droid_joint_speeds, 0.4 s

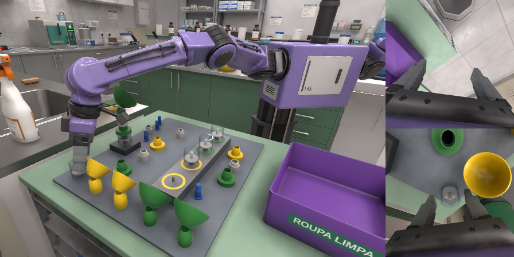R joints 118 49 -60 41 56 -72 27, 326 -847 62, 3 -24 -97, 99 12 0, 60. L joints 152 13 56 91 1 -100 86, 423 18 282, 0 0 -100, 0 100 0, 94. Torso joints 732. Base. Camera 810 -666 371, -88 19 -44, 20 98 4

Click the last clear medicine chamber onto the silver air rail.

[-0.15, 0.08, 0.13, -0.12, -0.01, 0.02, 0.02, 0.36, 0.00, 0.01, 0.00, 0.01, 0.00, 0.00, 0.00, 0.00, 0.000, 0.000, 0.000, 0.000]
